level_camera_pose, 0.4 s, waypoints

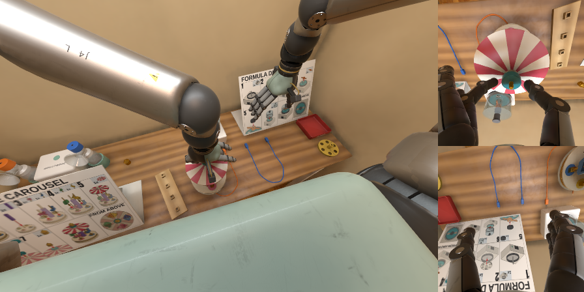R 200 400 407, 0 100 0, -96 0 -27, 126, tips 0 -75 145, 23 74 147, 0 74 147, -23 74 147. L -47 466 226, -4 98 19, -98 0 -20, 45, tips 0 32 145, 23 -96 135, 0 -31 146, -23 -91 138. Base. Camera 667, 0 86 52, 100 0 0
R550600352500600500404500473126t500500500i500500500m500500500r500500500 L488616307496598519402500480045t500500500i500500500m500500500r500500500 B500500500

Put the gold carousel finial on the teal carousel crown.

L487612307496598519402500480046t500501500i500495496m500499500r500490492
